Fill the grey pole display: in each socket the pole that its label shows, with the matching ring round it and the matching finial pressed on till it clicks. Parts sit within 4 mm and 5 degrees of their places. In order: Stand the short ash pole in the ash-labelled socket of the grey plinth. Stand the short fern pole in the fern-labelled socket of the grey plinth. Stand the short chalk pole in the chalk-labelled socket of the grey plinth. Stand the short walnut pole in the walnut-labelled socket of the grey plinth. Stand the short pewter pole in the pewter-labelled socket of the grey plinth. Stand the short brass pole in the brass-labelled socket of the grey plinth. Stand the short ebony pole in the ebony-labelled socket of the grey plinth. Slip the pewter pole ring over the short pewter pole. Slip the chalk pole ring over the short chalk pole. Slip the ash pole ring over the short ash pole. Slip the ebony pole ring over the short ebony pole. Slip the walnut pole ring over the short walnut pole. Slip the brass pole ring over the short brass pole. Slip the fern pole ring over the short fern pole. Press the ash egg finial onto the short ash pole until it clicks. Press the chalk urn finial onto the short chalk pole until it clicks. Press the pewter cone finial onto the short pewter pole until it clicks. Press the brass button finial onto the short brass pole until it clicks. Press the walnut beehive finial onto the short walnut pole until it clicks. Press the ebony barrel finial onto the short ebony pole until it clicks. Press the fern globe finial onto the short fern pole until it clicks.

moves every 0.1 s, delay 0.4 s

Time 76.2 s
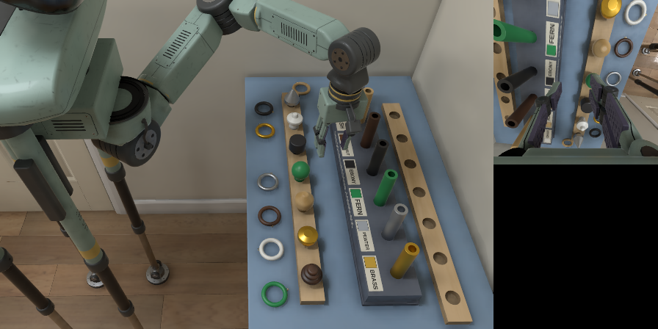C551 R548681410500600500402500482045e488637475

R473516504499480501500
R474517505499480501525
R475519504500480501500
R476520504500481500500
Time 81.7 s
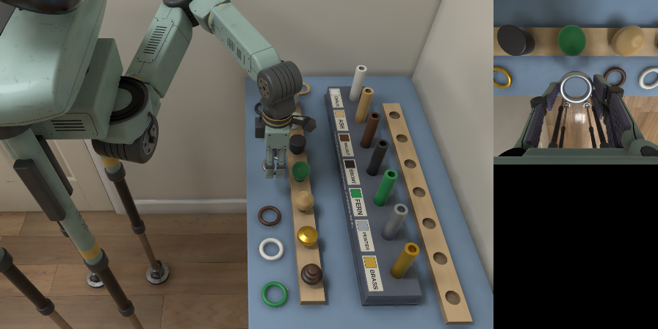C551 R518702415501600500500500400054e467641489

R544489471
R546491469
R546493469
R545494469
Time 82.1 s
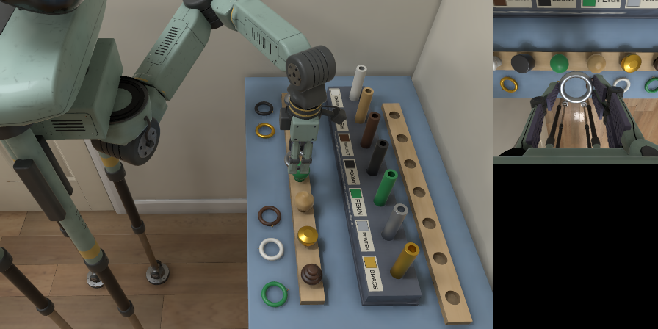C551 R530687406500600500500500400054e483638480

R545494470
R546494469
R545495470
R542497471
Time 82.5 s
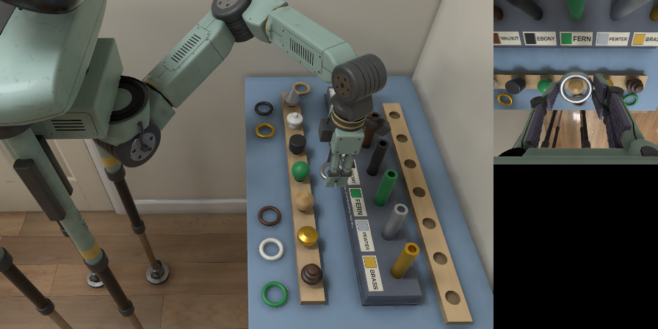C551 R548682394499600500500500400054e499636464

R537501475
R526504483
R516506491
R507505496
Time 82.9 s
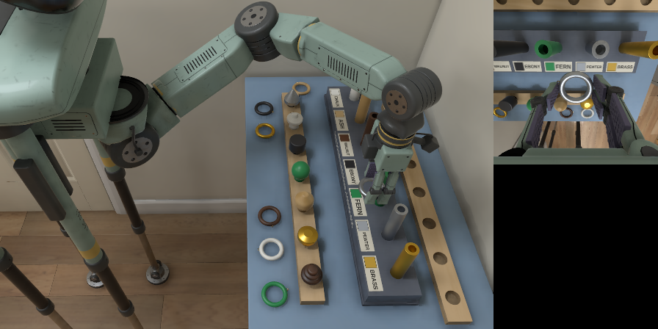C551 R568679380499600500500500400054e511636446

hold
hold
hold
R501505501
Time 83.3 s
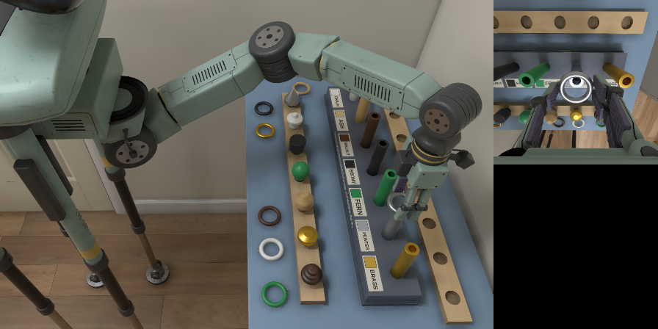C551 R580680372500600500500500400054e517638434

R501513501
R501526501
R500537500
R500544500
